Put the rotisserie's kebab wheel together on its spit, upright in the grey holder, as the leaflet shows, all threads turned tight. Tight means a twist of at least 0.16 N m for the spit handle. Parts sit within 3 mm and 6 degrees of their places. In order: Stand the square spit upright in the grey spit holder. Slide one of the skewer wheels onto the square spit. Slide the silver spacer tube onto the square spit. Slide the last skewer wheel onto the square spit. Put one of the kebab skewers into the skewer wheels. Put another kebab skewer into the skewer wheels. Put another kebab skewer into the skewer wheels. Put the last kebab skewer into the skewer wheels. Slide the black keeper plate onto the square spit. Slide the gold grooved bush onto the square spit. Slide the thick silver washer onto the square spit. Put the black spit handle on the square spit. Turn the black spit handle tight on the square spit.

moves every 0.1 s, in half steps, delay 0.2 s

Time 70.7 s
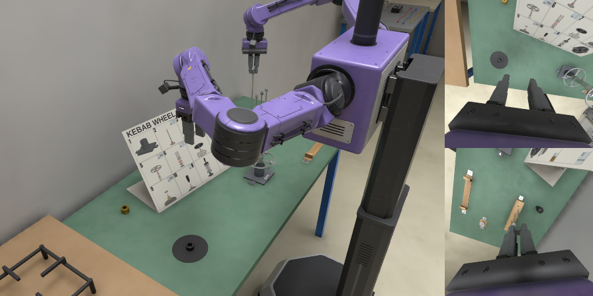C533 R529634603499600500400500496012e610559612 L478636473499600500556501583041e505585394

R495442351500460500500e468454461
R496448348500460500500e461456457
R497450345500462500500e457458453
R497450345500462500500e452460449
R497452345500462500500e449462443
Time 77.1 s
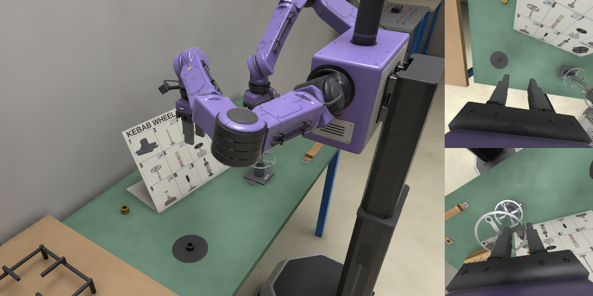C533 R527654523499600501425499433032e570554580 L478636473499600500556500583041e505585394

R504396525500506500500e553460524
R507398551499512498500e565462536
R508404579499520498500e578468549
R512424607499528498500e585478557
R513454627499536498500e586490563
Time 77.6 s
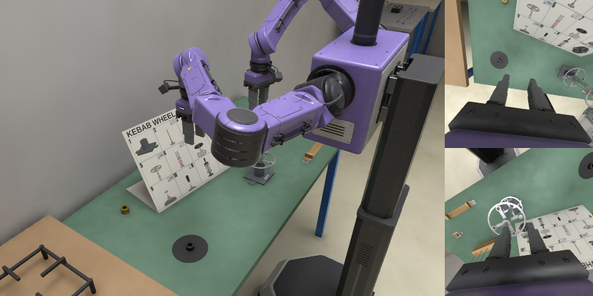C533 R527636526498600500424499435036e579547584 L478636473499600500556500583041e505585394

R516482641499542498500e584500564
R517502645499546498500e579510562
R517512650502546499500e574516558
R515516651502548499500e571520553
R517518650502548499500e568524547
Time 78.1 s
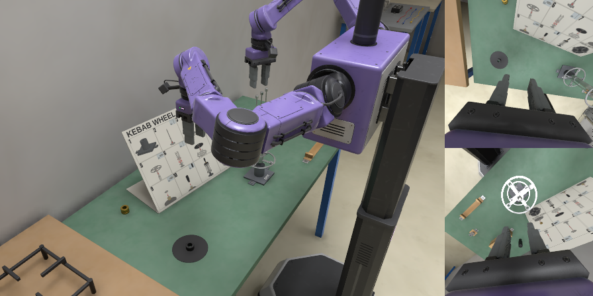C533 R530626549499600499411499454036e595545596 L478636473499600500556500583041e505586394

R517518650502548499500e564524543
R517518650501548497500e559526539
R516518653501548497500e555526534
R516520653501548497500e548528531
R516522653502548499500e542530527
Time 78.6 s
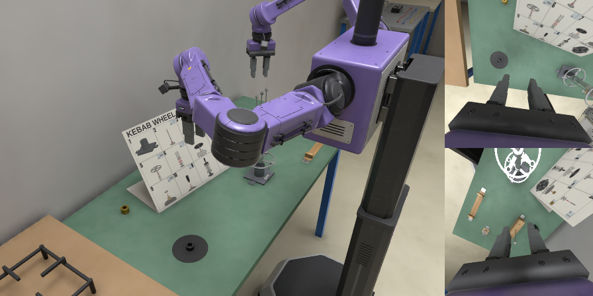C533 R532629577499600500401499483036e608549605 L478636473499600500556500583041e505585394

R517536645502550499500
R515558635502550499500
R514584611500548500500
R509610581500544500500e489542522
R505614552502536499500e478542519
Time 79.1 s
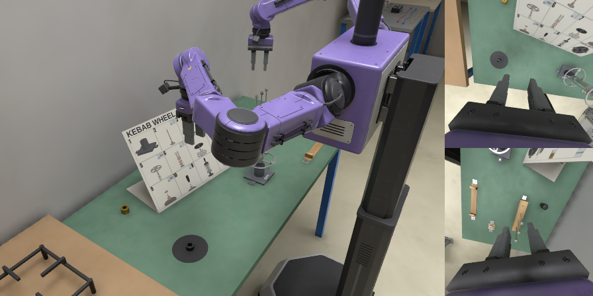C533 R535634604500600500401500515036e615555611 L478636473499600500556500583041e505585394

R503606528502528499500e474538516
R502578512502518499500
R502548504
hold
R503508501501502502500
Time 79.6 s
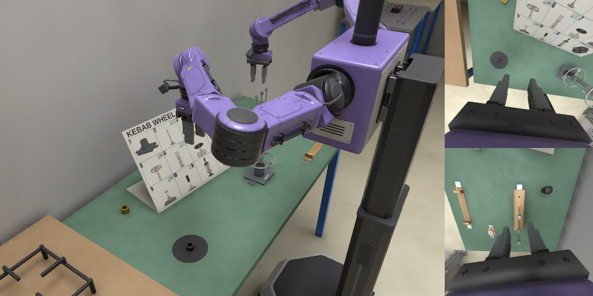C533 R536653615501600499407501537036e612562614 L478636473499600500556501583041e505585394

hold
hold
R500500500
hold
hold
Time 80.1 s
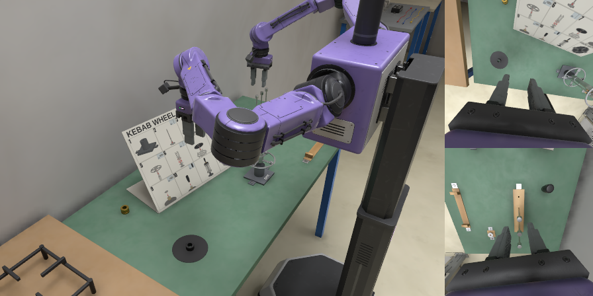C533 R537656615500600500408500539036e612563614 L478636473499600500556501583041e505585394

hold
R496524497
R494546497
R493560495
R494562497
R496554497e480524504
R499548498e485526506
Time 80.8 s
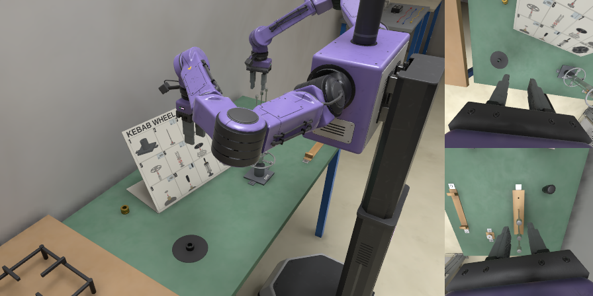C533 R536661615500600500408500539036e609564614 L478636473499600500556501583041e505585394

R502532499
hold
R500508500
hold
hold
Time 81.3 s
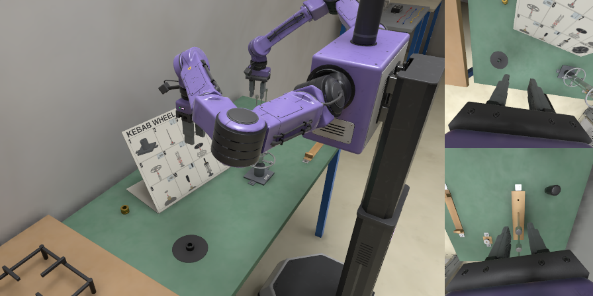C533 R535669614500600500408500539036e606568615 L478636473499600500556501583041e505585394

R500500500500500500464
hold
hold
hold
hold
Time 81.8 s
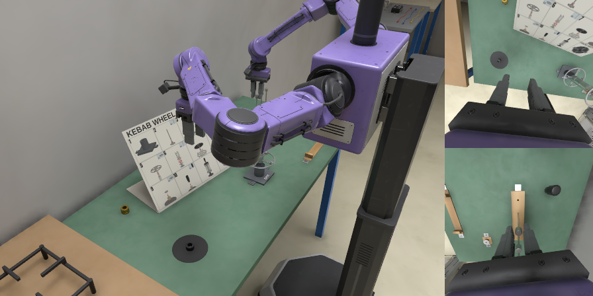C533 R535670614500600500408500539013e606569615 L478636473499600500556501583041e505585394

hold
R500472500
R500444500
R500416500e528464492
R501402497e531462490
R502394490500498500500e533460489
R501390477499494498500e530456484
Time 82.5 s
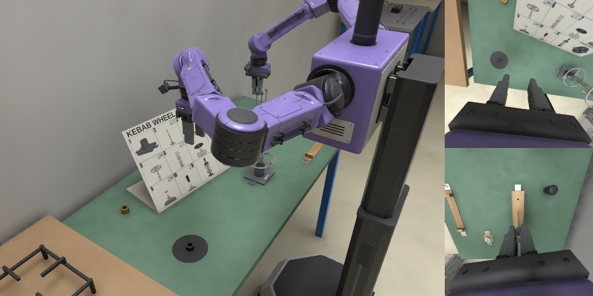C533 R535664615500600500408500539012e608566615 L478636473499600500556501583041e505585394

R503392446499488498500e525452480
R504400414499484498500e518448474
R506406388502480499500e513446470
R506410376502480499500e507446467
R508412371500478500500e503446464
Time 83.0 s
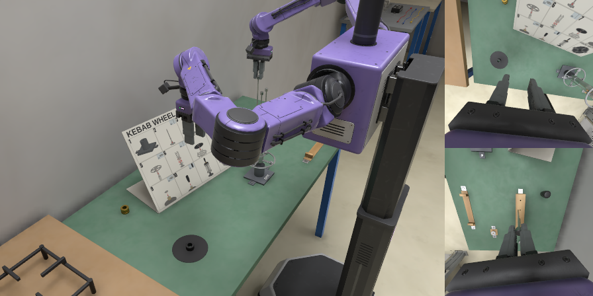C533 R535644608500600500406500535012e614557612 L478636473499600500556501583041e505585394

R508412371499478498500e500448462
R508414371499478498500
R508414371499478498500
R508414371499478498500
R507414369499478498500e489452449
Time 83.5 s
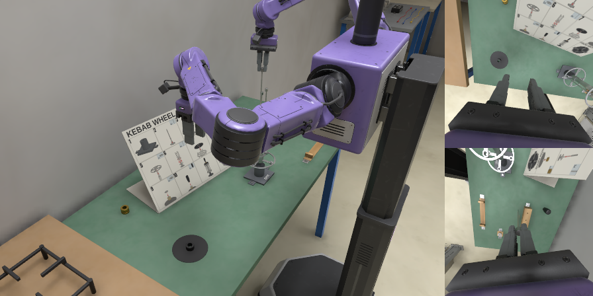C533 R536627585500600500402500522012e614547605 L478636473499600500556501583041e505585394

R507416369499478498500e485454447
R508424366497480499500e481458447
R507448369498482501500e473462444
R507476374498486501500e465468448
R506506401e465480460
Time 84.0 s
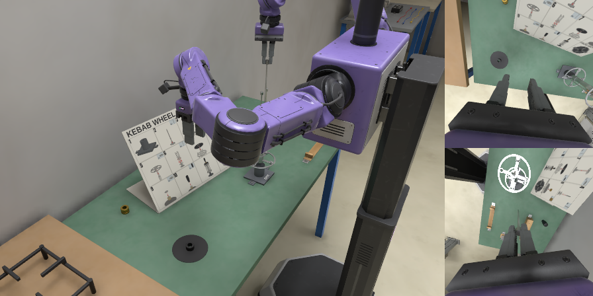C533 R538611561500600501400500508012e612537595 L478636473499600500556501583041e505585394

R504526435499494498500
R502528465
R501518486
hold
hold
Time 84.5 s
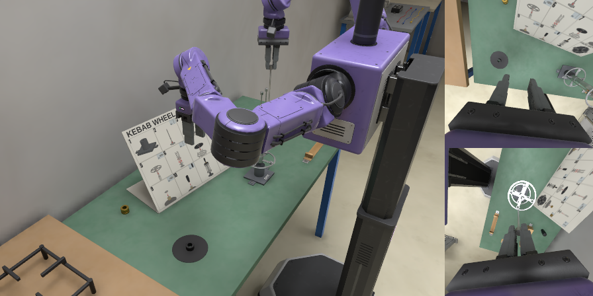C533 R538610543500600500400500502012e606533587 L478636473499600500556500583041e505585394

hold
hold
hold
hold
hold
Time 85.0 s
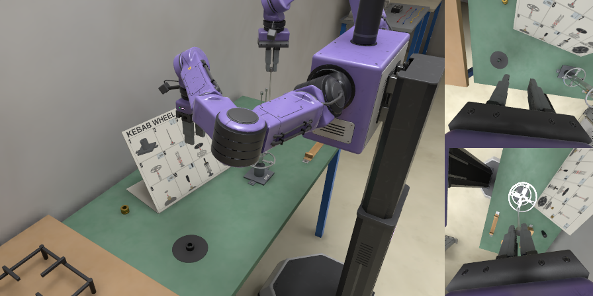C533 R539611542501600500400501501012e606533587 L478636473499600500556500583041e505585394

R502500499499500503500
R504502498
R504504498500500504500
R504508498
R503510501
R502512499
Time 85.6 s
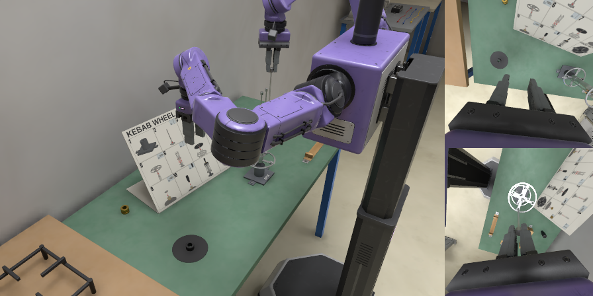C533 R539612542499600500400499501012e606533587 L478636473499600500556500583041e505585394

R500514500
R500514500
R500514500
R502514499
R502514499
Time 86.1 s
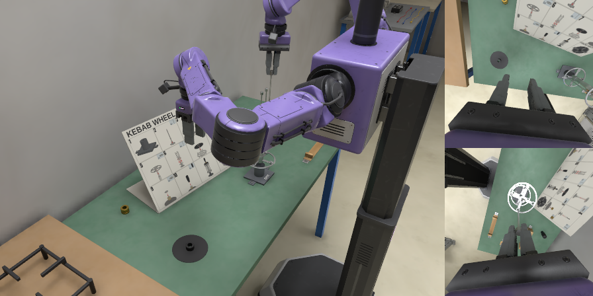C533 R539614542498600500400498501012e606533587 L478636473499600500556500583041e505585394

R500514500
R501512502
hold
hold
hold
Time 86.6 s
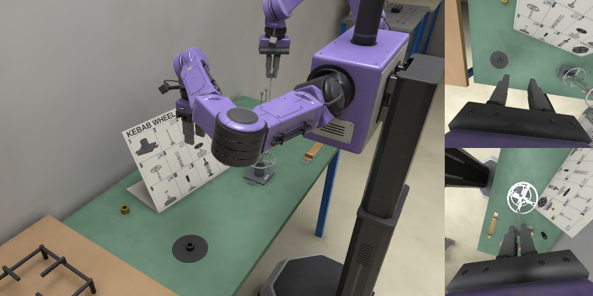C533 R539617542498600500400498501012e605534587 L478636473499600500556500583041e505585394

hold
R500526500e487508505
R500554500e474514507
R500586500e460520506
R500602500e452522503
R500610500e444524498
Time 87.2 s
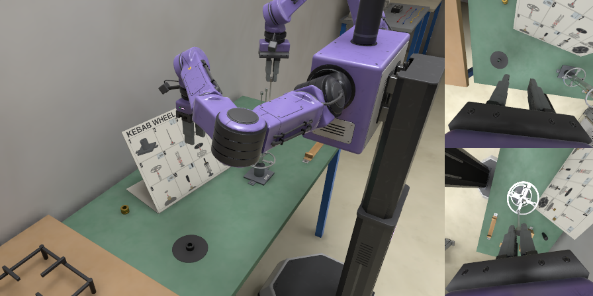C533 R539621542499600500400499501012e604534588 L478636473499600500556501583041e505585394

R502612499e441526495
R502606499e442526493
R502598499e445526491
R500578500e456518485
R500558500e467508481
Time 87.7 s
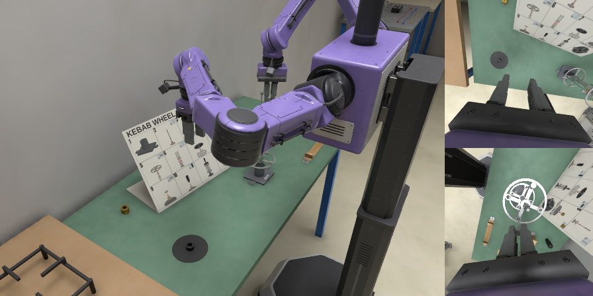C533 R539642542499600500400499501012e593539588 L478636473499600500556501583041e505585394

R500540500e477500478
R501532502e481498476
R500528500
R500526500
R500520500
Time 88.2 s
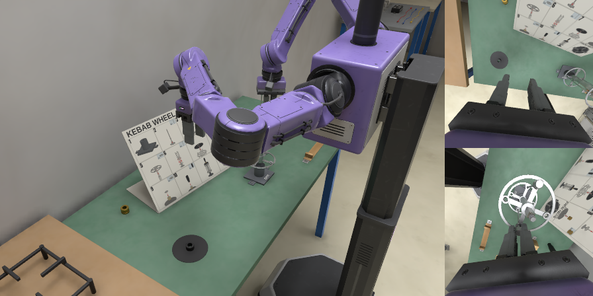C533 R539652542499600500400499501012e586541584 L478636473499600500556501583041e505585394

hold
hold
hold
hold
R500500500500500500520
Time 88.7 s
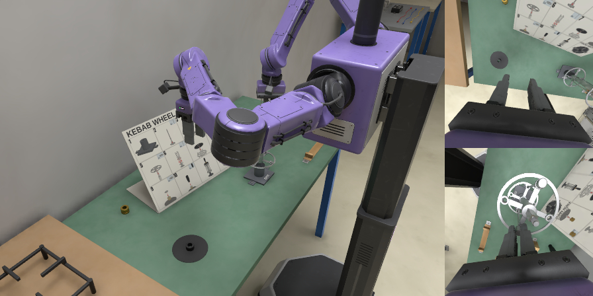C533 R539655542499600500400499501012e584541583 L478636473499600500556501583041e505585394

hold
hold
hold
R500486500
R502458499
R503430501e546478514
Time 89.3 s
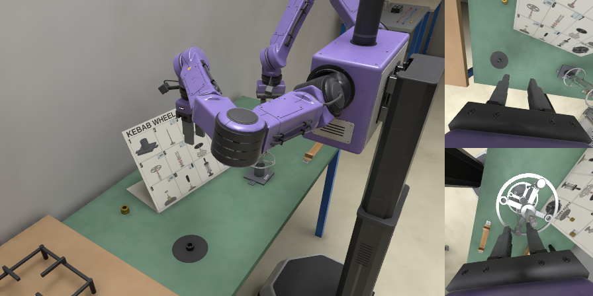C533 R539655542499600500400499501032e584541583 L478636473499600500556500583041e505585394

R503408501e560474518
R504406520500502500504e570478528
R504414554500504500500e576488541
R503440591500508500500e578500553
R505472624500512500500e574516562
